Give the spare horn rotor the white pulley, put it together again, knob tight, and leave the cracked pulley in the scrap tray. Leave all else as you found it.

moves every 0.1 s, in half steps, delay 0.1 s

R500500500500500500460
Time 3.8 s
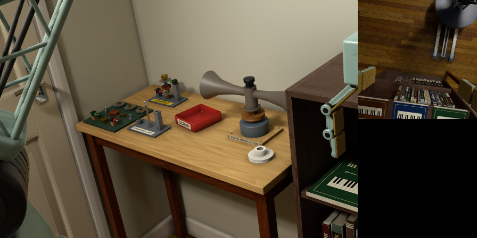C524 R573624447500600500428500569176e502447430

R483500511500506500460
R458500524500514500460
R430498542500522500460
R415498554500526500460
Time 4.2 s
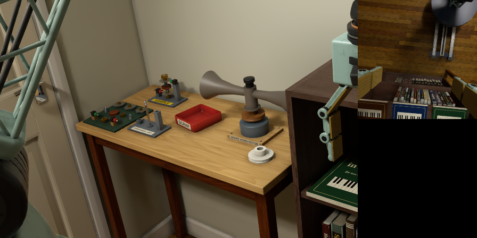C524 R567624450500600500432500574148e500446431

R410498564500530500460
R411498570501530502460
R414498575503530503460
R418498578503530503463
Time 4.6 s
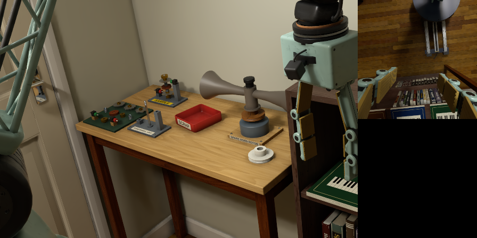C524 R549624464501600499450502587090e489441439

R421498582503530503500
R425498586501532504500
R431500591503532503500
R436500593503530503500
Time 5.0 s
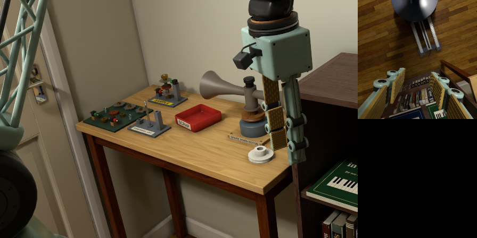C524 R533623481502600498471502596060e480438448

R439498596504530505500
R445498601504530505500
R450500603504530505500
R452500604505530502500
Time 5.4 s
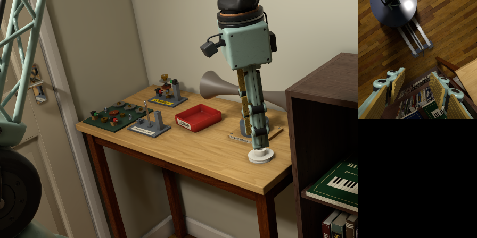C524 R519623504501600498496502600060e471439462

R458500607505532502500
R463498609505530502500
R470498611503530503500
R475500613505530502500
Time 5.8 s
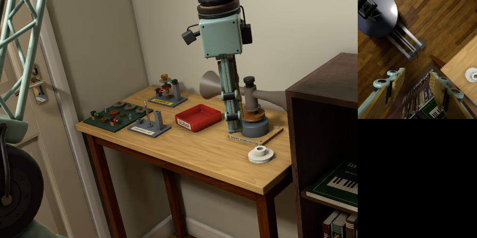C524 R512623523501600498515501599060e467441470

R479500614505532502500
R483500612505532502500
R487500617505530502500
R491500616504530501500
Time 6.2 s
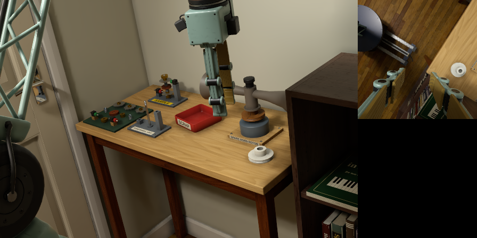C524 R507623549500600498540501592060e465448486

R499498615504530501500
R503498616504530501500
R510500616504530501500
R512500617504532501500
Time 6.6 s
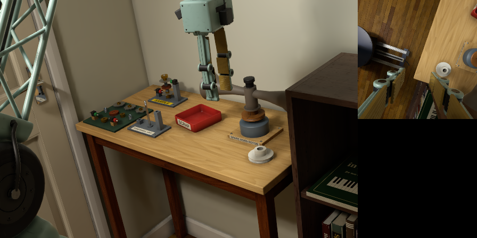C524 R507622572500600498559502581060e465456499

R517500617504532501500
R522500615506532498500
R528502613506530498500
R532500612506530498500
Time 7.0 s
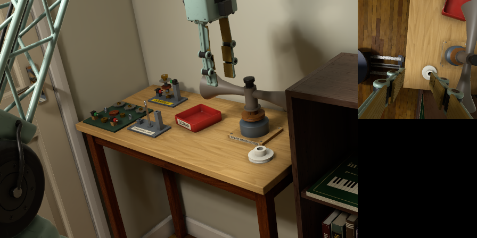C524 R510622593500600498574502567060e467465509

R540500611504530499500
R544502610504532499500
R549502606506532498500
R554502602506530498500
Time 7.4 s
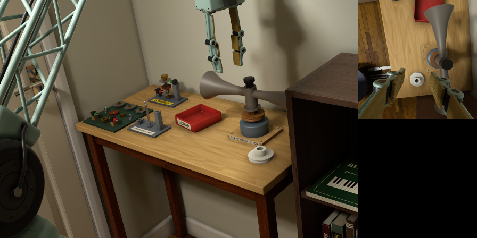C524 R519622618499600498589502546060e472484525

R553500589506526498500
R547504572506522498500
R533502544506514498500
R518500519
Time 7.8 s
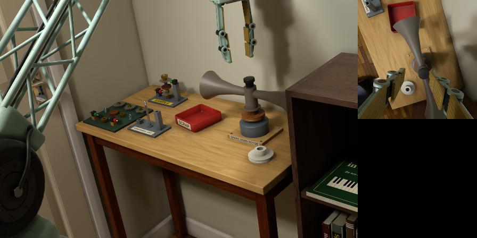C524 R527622633499600498595502531060e477500534

hold
hold
hold
hold
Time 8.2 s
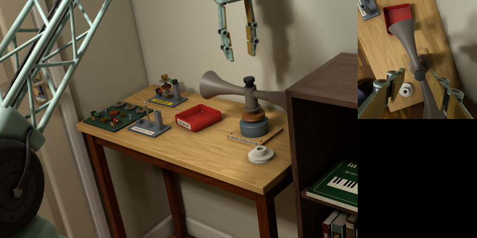C524 R528622633500600500595500531060e478499534

hold
R503500501
hold
hold
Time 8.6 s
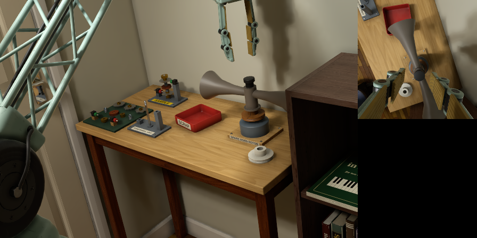C524 R528622633500600500595500531060e478499534

hold
R502502499500502500500
R507518491500512500500
R515538484500524500500
R519554482500532500500
